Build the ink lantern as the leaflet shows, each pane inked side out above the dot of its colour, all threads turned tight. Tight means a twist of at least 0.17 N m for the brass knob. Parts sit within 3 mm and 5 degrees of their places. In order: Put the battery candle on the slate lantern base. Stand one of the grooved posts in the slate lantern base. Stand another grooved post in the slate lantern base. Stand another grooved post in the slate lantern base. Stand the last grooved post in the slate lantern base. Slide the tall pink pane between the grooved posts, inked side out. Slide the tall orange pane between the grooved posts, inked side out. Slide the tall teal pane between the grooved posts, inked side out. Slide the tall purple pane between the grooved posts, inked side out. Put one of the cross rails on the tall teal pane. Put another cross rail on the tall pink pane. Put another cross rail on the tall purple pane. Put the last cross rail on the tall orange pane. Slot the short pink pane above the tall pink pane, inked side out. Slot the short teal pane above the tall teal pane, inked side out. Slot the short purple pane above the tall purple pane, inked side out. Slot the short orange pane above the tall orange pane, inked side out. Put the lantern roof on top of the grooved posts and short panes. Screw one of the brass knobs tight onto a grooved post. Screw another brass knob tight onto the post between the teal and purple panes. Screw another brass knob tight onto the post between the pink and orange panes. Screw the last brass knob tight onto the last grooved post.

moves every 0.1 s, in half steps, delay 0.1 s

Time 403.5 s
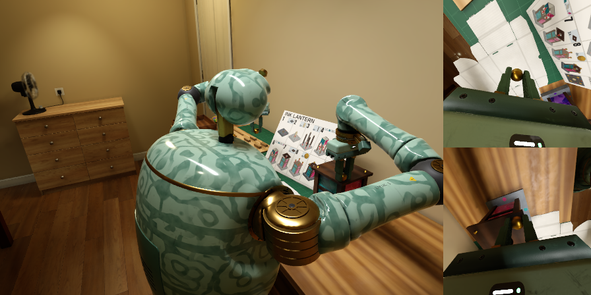C522 R589611441501600500401502487023e604575372 L535606546501600500595499468024e464559532

R498504499497618501500
R498504499497622501500
R498504499498622499500
R498504499498622499500
R500504500498622499500
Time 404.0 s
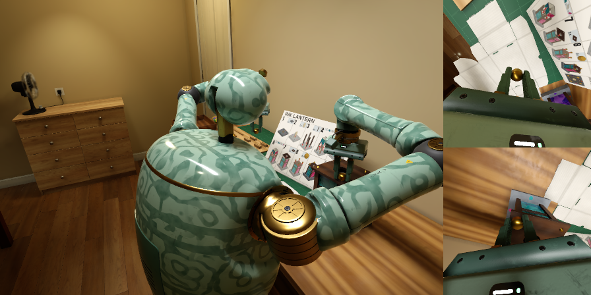C522 R589611441501600499435501576023e601562371 L535606546501600500595499468024e464559532

R500504500498624499500
R500504500498624499500
R500504500498622499500
R502504501498624499500
R502504501497622501500
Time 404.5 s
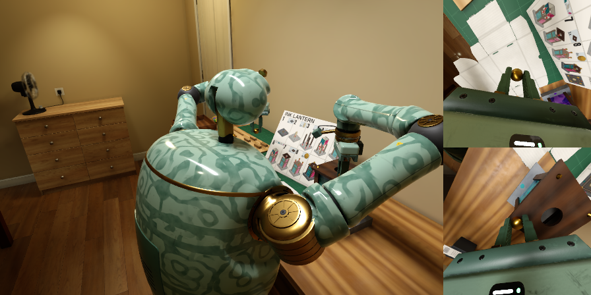C522 R589611442500600499540501591023e596550370 L535606546501600500595499468024e464559532

R503504499497624501500e472454505
R503504499498622499500e474460504
R503504499498624499500e487480501
R503504499498622499500e496494500
R503504499497622501500e498498499
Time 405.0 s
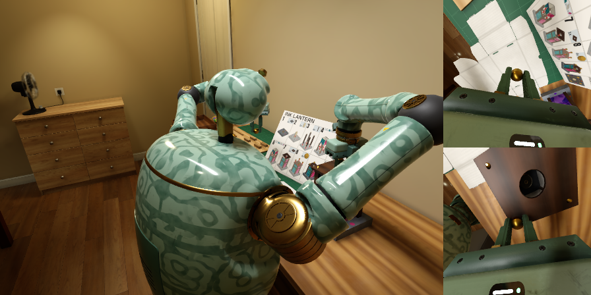C522 R589611442499600500600501503023e591542371 L535606546501600500595499468024e464559532

R501504498497624501500e501500498
R502504496498624499500e501500498
R502504496498622499500e502502496
R502504496500622500500e499498497
R502504496498622499500e501500498
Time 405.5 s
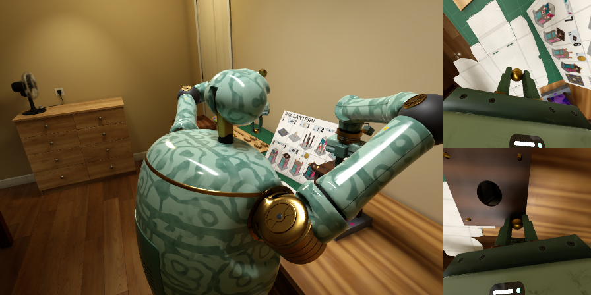C522 R590611442500600501547501411023e591541370 L535606546501600500595499468024e464560532

R499504497498624499500e503502499
R499504497498614499500
R499504497500574500500e490488502
R499504497500528500500
hold
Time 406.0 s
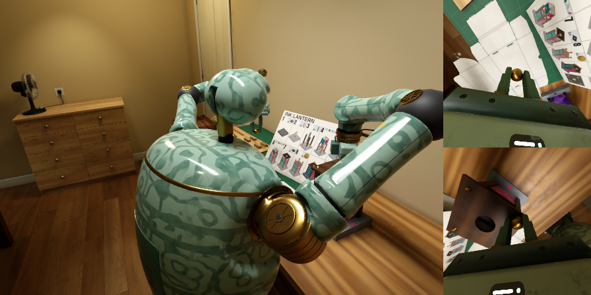C522 R590611441501600501471502404023e590540370 L535606546501600500595499468024e464559532

hold
hold
R500504500500452500500
R500504500500404500500
R500504500499386502500
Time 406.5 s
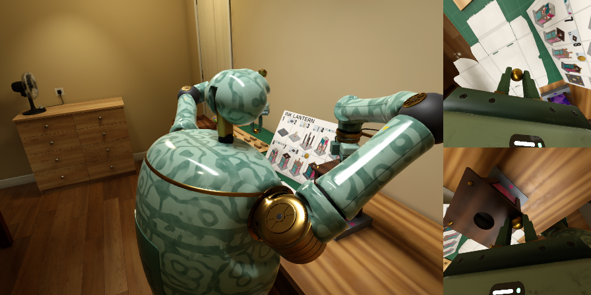C522 R590611441501600501505501400023e593543369 L535606546501600500595499468024e464559532

R500504500499384502500
R499504502500382500500
R500504500502382501500
R498504499502382501500
R498504499500382500500
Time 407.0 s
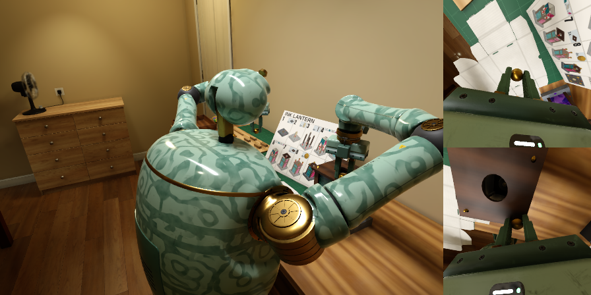C522 R590611442499600501590501456023e599556369 L535606546501600500595499468024e464559532

R497504501500382500500
R498504499499382502500
R498504499501382503500
R498504499501384503500
R498502499500382500500
